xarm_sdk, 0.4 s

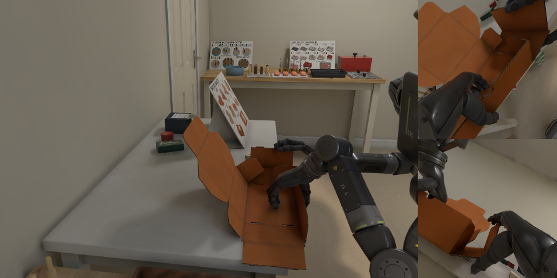R 407 -167 862, 88 30 -37, 35 12 93, 96, tips 17 -16 122, 21 106 124, 4 107 126, -12 107 122, -28 105 102. L 402 25 817, 0 1 -100, -94 35 1, 63, tips 16 -7 124, 21 -85 125, 3 -86 125, -13 -77 121, -28 -79 109. Base. Camera 500 881 1330, 15 -93 -35, -99 -15 -1
right.set_servo_cartesian([407.3, -166.6, 862.5, 111.8, 0.1, 109.1])
right.set_gripper_position(850)
right.move_thumb(16.6, -16.5, 121.6)
right.move_index(21.1, 105.9, 124.1)
right.move_middle(3.8, 106.5, 125.7)
right.move_ring(-12.1, 106.9, 121.5)
right.move_little(-27.9, 104.6, 102.0)
left.set_servo_cartesian([402.0, 25.3, 817.2, 179.6, 0.3, -110.5])
left.set_gripper_position(561)
left.move_thumb(15.7, -7.3, 124.0)
left.move_index(20.9, -84.9, 125.0)
left.move_middle(3.2, -86.5, 124.8)
left.move_ring(-12.7, -77.4, 121.5)
left.move_little(-27.9, -79.3, 109.4)
base.move(0.0, 0.0, 0.0)

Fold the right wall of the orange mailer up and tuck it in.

right.set_servo_cartesian([414.3, -156.7, 881.5, 114.2, 0.2, 125.2])
right.set_gripper_position(812)
right.move_thumb(13.4, -8.3, 124.2)
right.move_index(21.1, 106.0, 123.7)
right.move_middle(3.8, 106.7, 125.7)
right.move_ring(-12.1, 107.1, 121.5)
right.move_little(-27.6, 104.4, 101.8)
left.set_servo_cartesian([399.5, 26.8, 806.3, 176.9, 0.2, -110.7])
left.set_gripper_position(427)
left.move_thumb(15.4, -9.5, 124.3)
left.move_index(20.9, -80.6, 125.1)
left.move_middle(3.7, -81.9, 125.0)
left.move_ring(-12.7, -77.7, 121.4)
left.move_little(-27.8, -79.8, 109.3)
base.move(0.0, 0.1, 0.0)
